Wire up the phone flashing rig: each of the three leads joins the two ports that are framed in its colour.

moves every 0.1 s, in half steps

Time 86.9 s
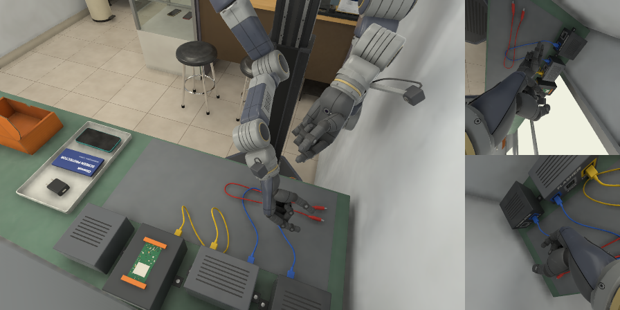C551 R546644317589531466456578456038t515512627i514586628m506544574r490540566l479539559e531612424 L535592327428507431495400495008t515470624i516436625m506456574r490459566l479460559e585627394

Ri501519496
R500498503
hold
hold
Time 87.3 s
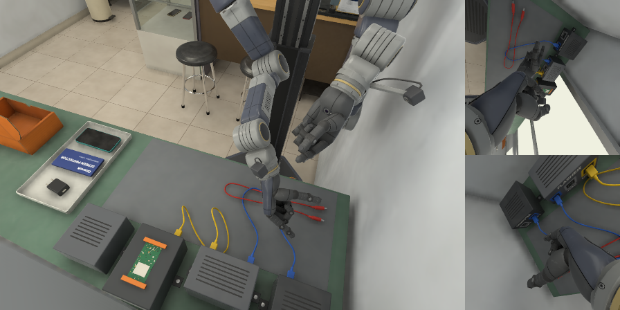C551 R546644317589531466456578456069t515488623i515602625m506544574r490540566l479539559e531612424 L535592327428507431495400495008t515470624i516436625m506456574r490459566l479460559e585627394

hold
hold
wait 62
R504504508494490508500t501508502i500497501 L497476505487502501500
R512508514489480516500t501515501i500488501e495506507 L495454507474506502500
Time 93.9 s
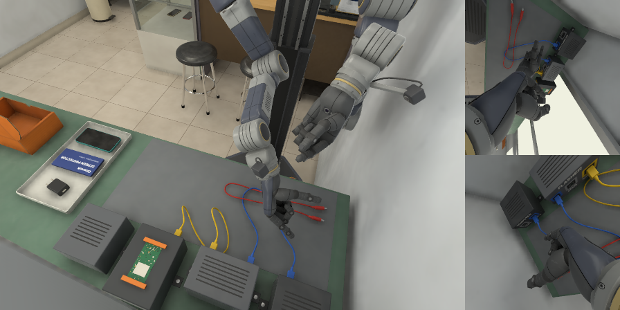C551 R546644318589533468455576454068t515490623i515603625m506544574r490540566l479539559e531612424 L535590327428504431495400498008t515470624i516436625m506456574r490459566l479460559e585627394

R516510516486476520500t500516497 L494442508468508504500
R516512516488474521500t500512493i500489496 L496438509465508505500
R515512518488474521500t500511486i499490488 L496438509465508505500
R516512516486474520500t501510486i501488483 L493440507466508503500
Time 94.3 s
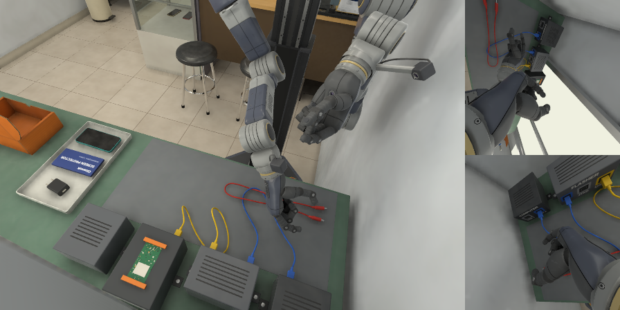C551 R550648321588544482455564438040t515509617i515585621m506544574r490540566l479539559e529614426 L534577328424486437499403524008t515470624i516436625m506456574r490459566l479460559e585627395

R516512516485474521500t501512489i501490486 L493444507468506504500
R516512516487474522500t501512495i501490493 L495452507472506505500
R517510517488474521500t501510498i501490498 L498470506483504503500
R517510517486474520500t501510500i501488500
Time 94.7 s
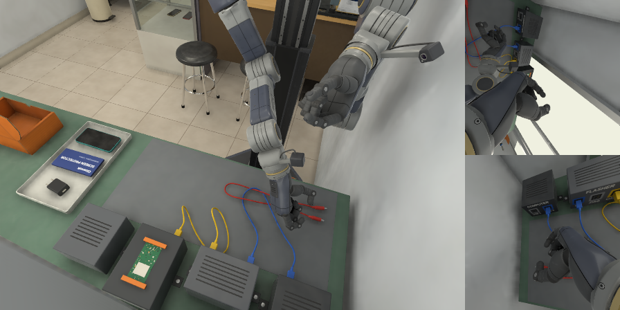C551 R554651325582557494459550424019t517524606i517571608m506544574r490540566l479539559e526617428 L533567329422472444502409542008t515470624i516436625m506456574r490459566l479460559e585627394

R517512517486474520500t501506500i501495500
R517512517488474521500t500504500i500495500
R517512517487472522500t500498500i500498500 L498500503
R517510517485472521500t500499500
